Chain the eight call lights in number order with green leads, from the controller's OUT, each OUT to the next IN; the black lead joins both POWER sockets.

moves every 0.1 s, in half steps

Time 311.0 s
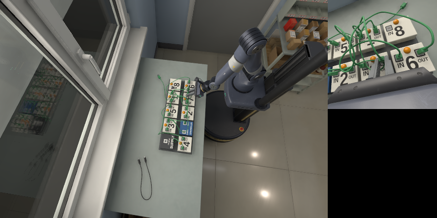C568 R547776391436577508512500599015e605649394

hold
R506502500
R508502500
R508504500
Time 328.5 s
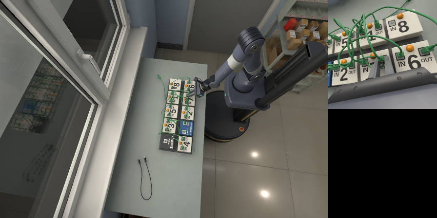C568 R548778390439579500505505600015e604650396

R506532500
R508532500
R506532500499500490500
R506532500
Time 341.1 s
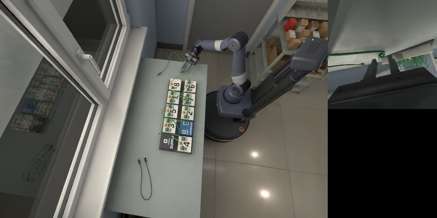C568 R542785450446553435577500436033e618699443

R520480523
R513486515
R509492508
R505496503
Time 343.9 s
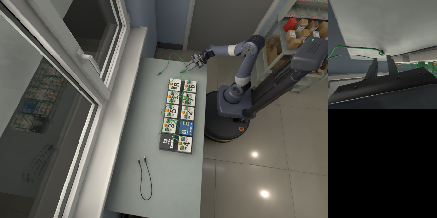C568 R546783451423557472548524416027e633689426

R474516491
R477518492
R484518494
R489516499
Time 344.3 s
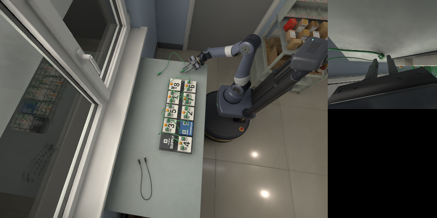C568 R541787449423557472548524416027e629691428

R494512502
R498506501
R498506501
hold
R498506501502500499473
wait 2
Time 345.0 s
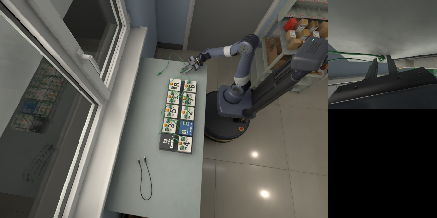C568 R541788450422556471548524416027e628691429

hold
hold
hold
R497504503502502499500
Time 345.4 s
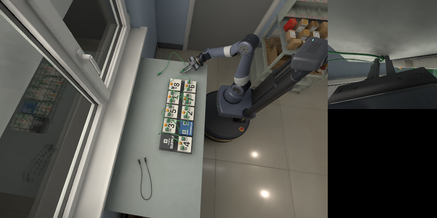C568 R541788449423557471549524416018e628691429

hold
hold
hold
R500500500500500500500
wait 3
R500500500500500500510
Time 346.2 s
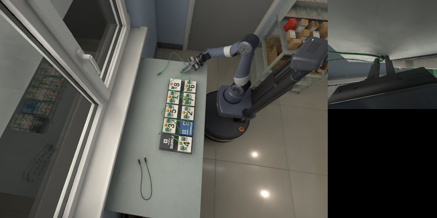C568 R541788449423557471549524416018e628691429

R500500500500500500509
hold
hold
R502502499
R507500502
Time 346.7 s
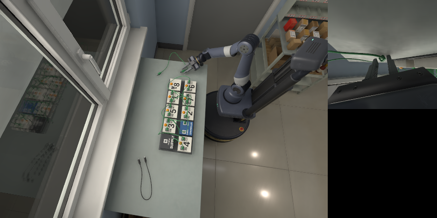C568 R541788450422556472548524416027e628691429

R514494506502500499500
R526484509
R530478510
R530478510
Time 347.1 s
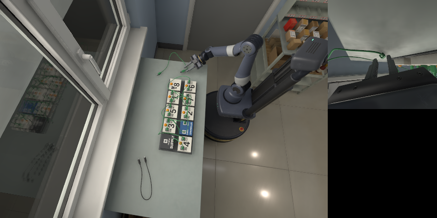C568 R546785452423557472548525416027e632690427

R526482509
R516488506
R509492503
hold
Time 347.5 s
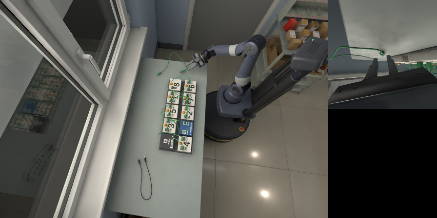C568 R549782453423557472548525416027e635689426

hold
hold
R507490502500500500503
R514478506
R518454511499500498500
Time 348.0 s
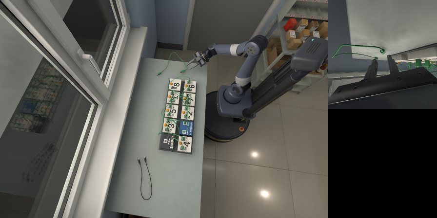C568 R551779454423557472548524416030e637688424

R510434512498498499500
R468430505495496497500
R421440501490492495500
R388460496487488491500
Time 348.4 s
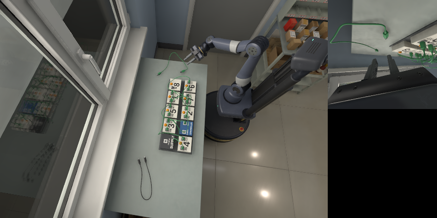C568 R541765455426558466553518417030e638688422

R377482493487488491500
R374502492485488492500
R379518493485488492500
R383540492486488494500
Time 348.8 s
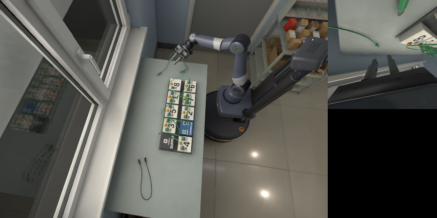C568 R514766453434559453561506421030e618696434

R395558490488490495500
R417568488493494496500
R444564488496498499500
R469548488
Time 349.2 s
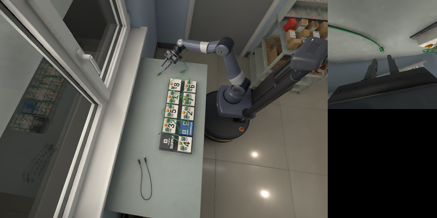C568 R498780451438558447565500424030e600708441

R485530492
R494514495
hold
hold
hold
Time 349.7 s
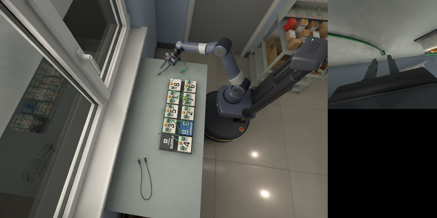C568 R497783450438558448564500424030e598710442

hold
hold
R502496501
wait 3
R498500492
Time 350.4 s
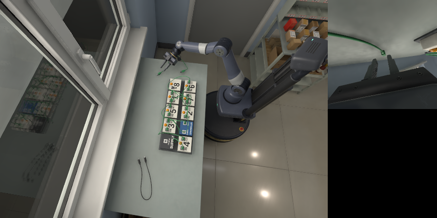C568 R497783450438558448564500423030e598710442

R494504487
R487508483
R482510480498500501500
R481514479
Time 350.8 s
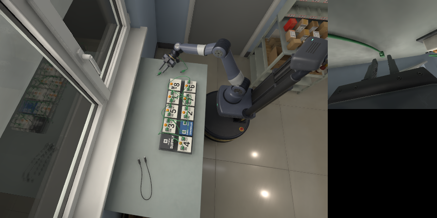C568 R493785446438557447564500424030e596711441

R484516482
R488516489
R494516493
R499512496
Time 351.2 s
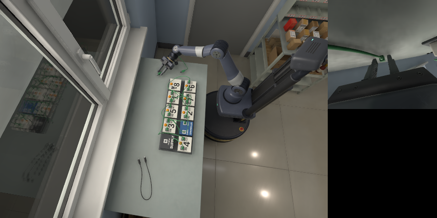C568 R491789444438557447564500424030e593713440

R499506498
hold
hold
R500502500500500500470
hold
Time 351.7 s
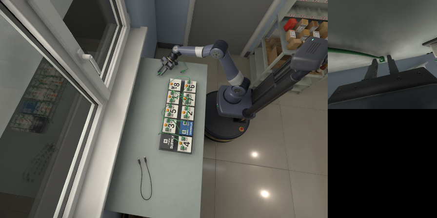C568 R491789444438557447565500424025e593714441

hold
hold
hold
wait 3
R501490498
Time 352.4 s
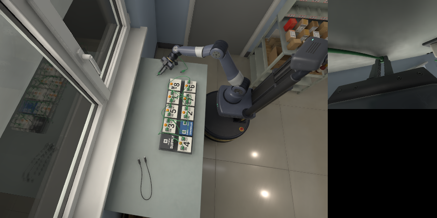C568 R491789444438557447565500424012e593714441

R503472497502500501500
R508444493503496503500
R515426489508490506500
R520418483519478513500
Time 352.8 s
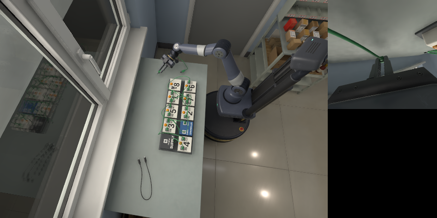C568 R492779442438557447567504426012e597709438

R525422478529466520500
R525434478534458523500
R521448479535456525500
R521458479533456528500
